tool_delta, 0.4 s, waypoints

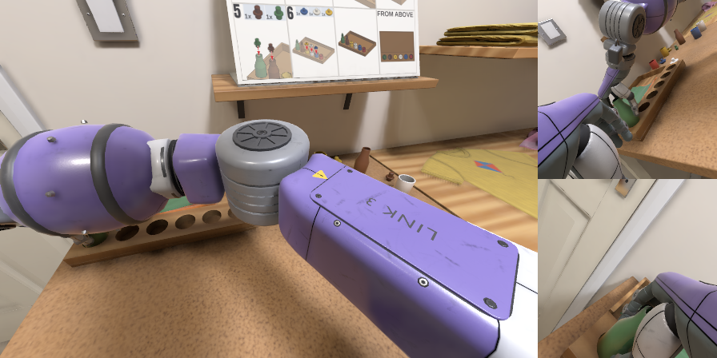R -369 308 253, -4 99 13, -53 -13 84, 34, tips 16 19 124, 24 69 125, 7 68 125, -10 43 55. L -455 272 69, 16 94 30, -44 34 -83, 51, tips 15 -14 124, 21 -80 125, 4 -80 125, -13 -81 122. Base. Head -17 36. Camera 369, 0 59 81, 100 0 0

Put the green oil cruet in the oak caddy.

R500500504500500500486t501522495i499491498m500490496r500500501 L500499500500500500499t500500500i500501500m500501500r500501500 B500500500
